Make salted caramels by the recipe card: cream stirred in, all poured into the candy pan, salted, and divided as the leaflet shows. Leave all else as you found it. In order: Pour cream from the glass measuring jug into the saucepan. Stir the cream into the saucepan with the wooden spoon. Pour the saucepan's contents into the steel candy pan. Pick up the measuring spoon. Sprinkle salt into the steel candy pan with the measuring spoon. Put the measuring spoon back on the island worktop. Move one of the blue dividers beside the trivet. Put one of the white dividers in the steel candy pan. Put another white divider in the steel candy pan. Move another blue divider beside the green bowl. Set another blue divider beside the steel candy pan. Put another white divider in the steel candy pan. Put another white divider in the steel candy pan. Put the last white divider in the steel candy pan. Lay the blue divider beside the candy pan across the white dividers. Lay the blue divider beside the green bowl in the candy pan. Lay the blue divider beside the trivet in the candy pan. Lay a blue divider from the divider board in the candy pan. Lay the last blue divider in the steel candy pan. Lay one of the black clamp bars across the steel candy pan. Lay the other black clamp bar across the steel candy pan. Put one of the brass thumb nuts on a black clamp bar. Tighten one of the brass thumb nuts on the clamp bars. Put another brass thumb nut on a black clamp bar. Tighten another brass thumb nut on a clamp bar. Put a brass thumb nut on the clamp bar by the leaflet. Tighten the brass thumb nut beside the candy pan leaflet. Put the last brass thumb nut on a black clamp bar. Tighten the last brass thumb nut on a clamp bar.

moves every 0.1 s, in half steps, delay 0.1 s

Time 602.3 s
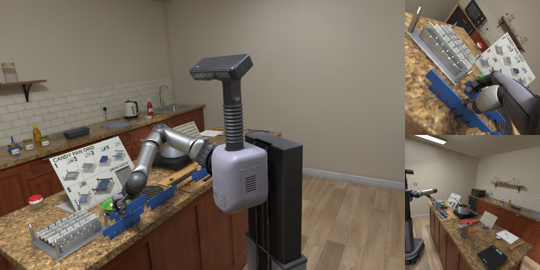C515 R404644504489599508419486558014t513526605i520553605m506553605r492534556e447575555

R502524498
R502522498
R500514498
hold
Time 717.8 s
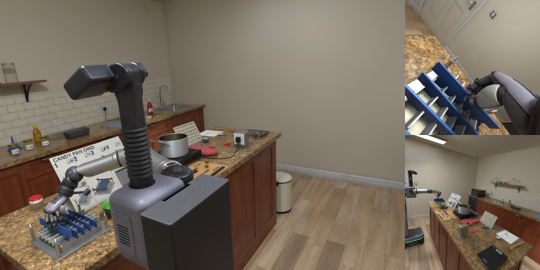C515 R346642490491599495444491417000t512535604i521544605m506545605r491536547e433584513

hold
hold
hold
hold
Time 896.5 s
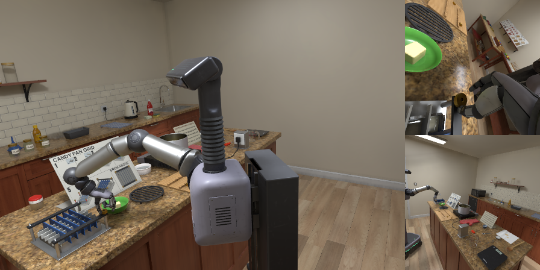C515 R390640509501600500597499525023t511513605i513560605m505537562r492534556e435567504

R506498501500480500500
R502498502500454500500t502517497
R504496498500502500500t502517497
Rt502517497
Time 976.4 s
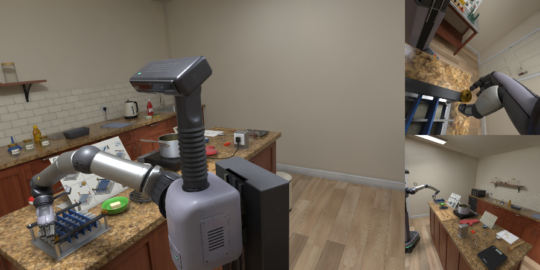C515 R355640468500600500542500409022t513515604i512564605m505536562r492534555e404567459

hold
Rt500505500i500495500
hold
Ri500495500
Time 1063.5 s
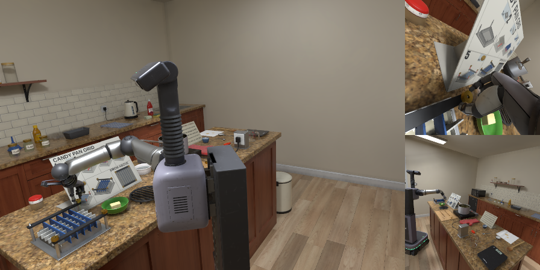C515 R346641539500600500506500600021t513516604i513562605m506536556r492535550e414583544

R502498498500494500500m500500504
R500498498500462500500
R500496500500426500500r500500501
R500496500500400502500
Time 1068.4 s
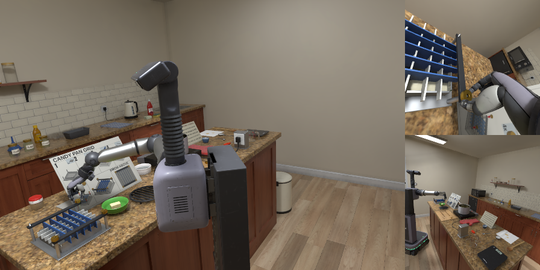C515 R345641539501600500401501487009t513524604i513554605m506537553r492535548e440588561

R500496498500600502500
R500496498500602502500
R500496498500602500500
R498498498500600500500
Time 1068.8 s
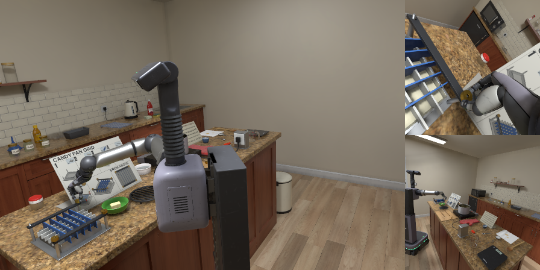C515 R346641539500600499412500548009t512524604i513554605m506537553r491536547e436587559

R498498498500600500500
R500496498502600500500
R500496498502602500500e427488448
R500496498500602500500
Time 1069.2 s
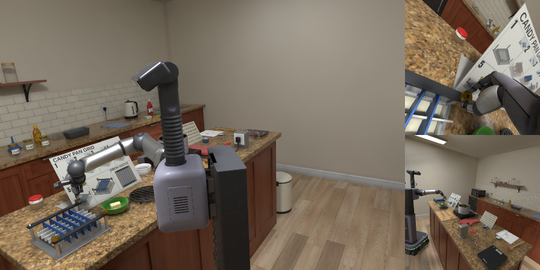C515 R346641539500600500456500590010t511523604i513553605m506537553r491536547e425582553

R500498498500594500500
R500496498500562498500
R498496498500530498500
Rt506519494i503483494r500501500
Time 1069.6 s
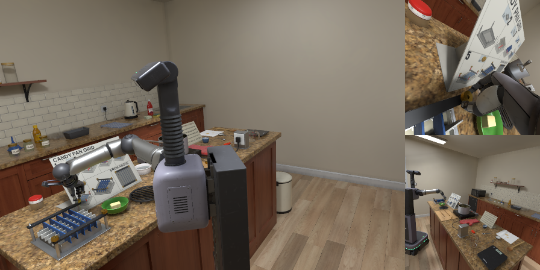C515 R346641539500600500504500600010t510523604i513553605m506537553r491536547e414582544

hold
hold
hold
R500498498500500500500
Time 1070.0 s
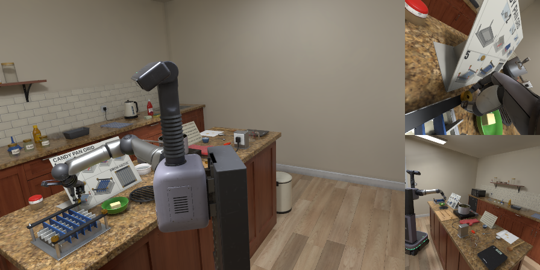C515 R346641539500600500506500600010t511523604i513553605m506537553r491537547e413582543

hold
hold
hold
Rt504513497i502489497
Rt501503499i500497499
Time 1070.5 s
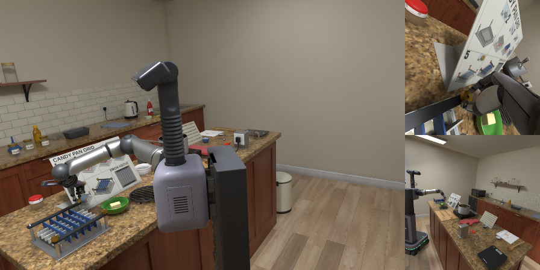C515 R346641539500600501506499600010t512523604i513553605m506537553r491537547e414582543

Rt500499500i500501500
Rt500498500i500502500
Rt500497500i500503500
Rt501495500i500505500m500500501r500500501
Rt501494500i500507500m500499504r500499504
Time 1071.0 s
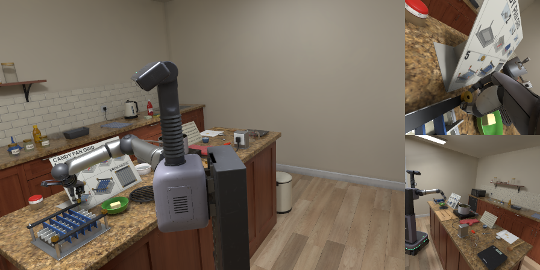C515 R346641539500600500506500600015t511520604i513556605m506537553r491537547e413581543

Rt501496500m500500505r501498505
Rm499500505r501498506
Rt501500500m499500505
R502498498500488500500r500499503
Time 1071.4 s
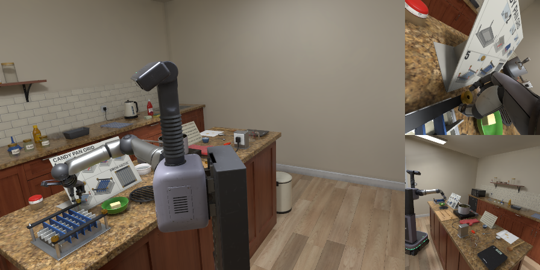C515 R346641539500600500506500600022t512515604i513563605m505537559r492534553e413581543

R500498498500454500500m500500503
R500498500500420500500
R502498500500398500500
R504498498500392500500
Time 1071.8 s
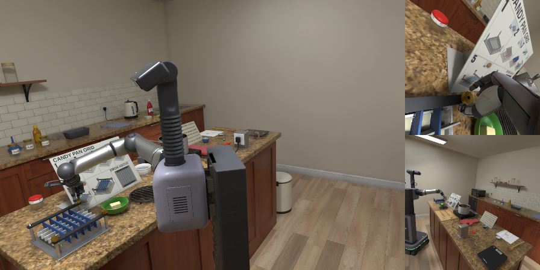C515 R345641539500600500474500597022t513515604i513563605m505537562r492534555e418581547

R502496496500390500500e579526555
R500498496500390500500
R500498498500390502500
R500498500500390502500
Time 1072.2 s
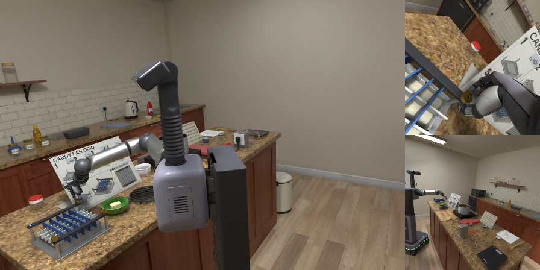C515 R345641539501600500419501558022t513515604i513563605m505537562r492534555e431584557

R502498498500390502500
R500498500500390500500
R500498500500392500500
R498498500500392502500
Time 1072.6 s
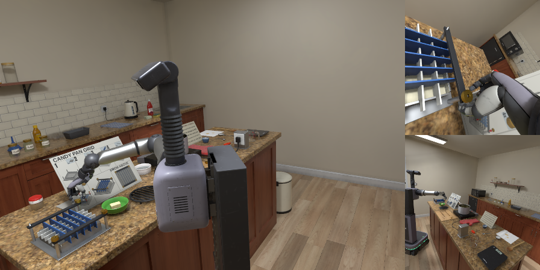C515 R346641539501600500400501493022t513515604i513563605m505537562r492534555e440588561

R498498498500392502500
R498496498500390502500
R498496496500388502500
R501496494498388502500e418502457
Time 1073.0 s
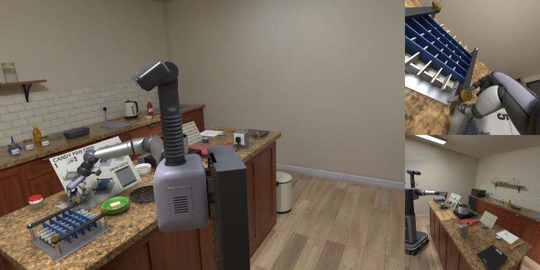C515 R345641540501600501426501433022t513515604i513563605m505537562r492534555e435587559

R501496494498388502500
R501498494498398502500
R501498494500430502500
hold
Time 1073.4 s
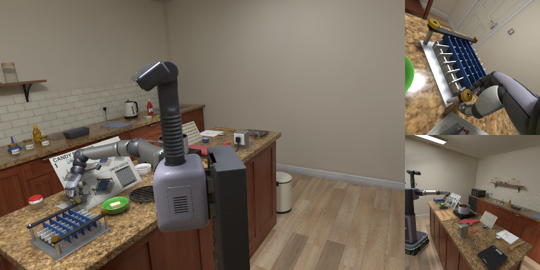C515 R345641539500600499483499402022t513515604i513563605m505537562r492534555e420588550

hold
hold
hold
hold
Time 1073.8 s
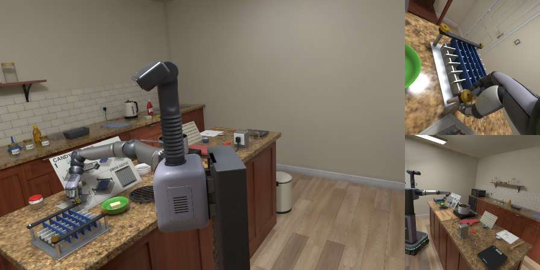C515 R345641539500600500491500400022t513515604i513563605m505537562r492534555e416588546

hold
Rt500503500i500497500
Rt500505500i500495500
Rt500505500i500495500
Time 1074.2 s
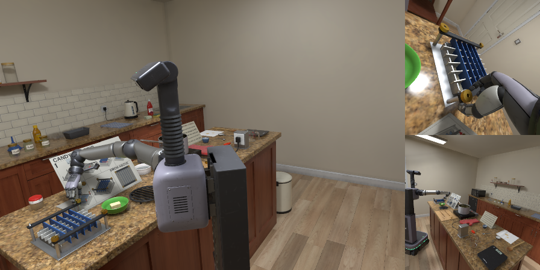C515 R345641539500600500491500400020t513517604i513562605m505537562r492534555e416588546

Rt500504500i500495500
Rt500504500i500495500
Rt500504500i500495500
Rt500504500i499500500
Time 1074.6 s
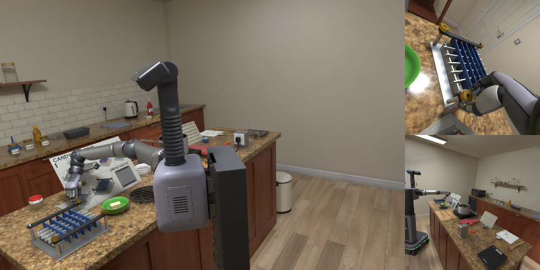C515 R345641539500600500491500400012t513522604i513557606m505537562r492534555e416588546

Rt500501500i500497499
Rt500507498i501489497m500500499r500500499
Rt501514496i503482495m500500497r500500497
Rt501517494i503480493
Rt502517494m500500497
R502496500500502500500t502518494i503481493m500500497r500500498
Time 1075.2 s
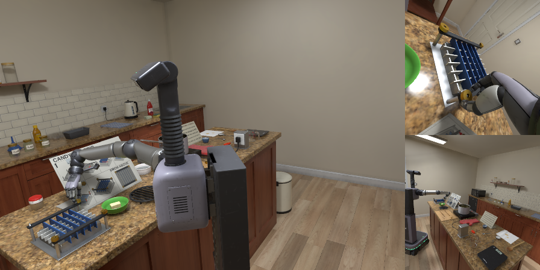C515 R345641539500600500491500400009t512524604i512555605m505537560r492534553e416588546

R502496500500522500500t502515495i503482494r500500498
R502498500500546500500t502513496i503484495m500500497r500500498
R504498500500566500500t501515495i503482494r500500498
R504496500500574500500t502517495i503481493m500500498r500500498
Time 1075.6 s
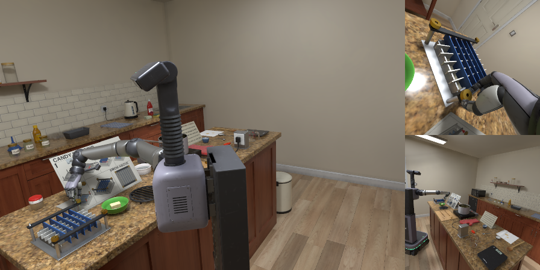C515 R345641539500600500474500403009t512525604i513554605m505537556r492534550e419587549

R504496498500578500500m500500498r500501498e572502544
R504496498500578500500m500500498
R504496498498578502500r500501499
R502496498498576502500
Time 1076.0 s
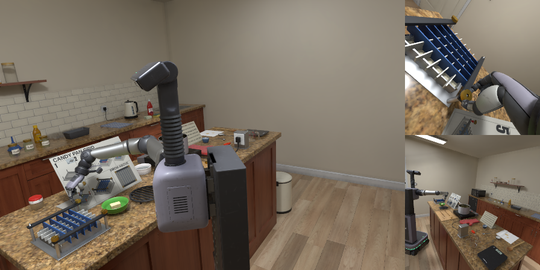C515 R345641539501600501433501426008t511525604i513554605m505537554r492535548e431587557

R502496496498576502500
R502496496500576500500m500501499r500501499
R502496496500578500500
R502498496500578502500
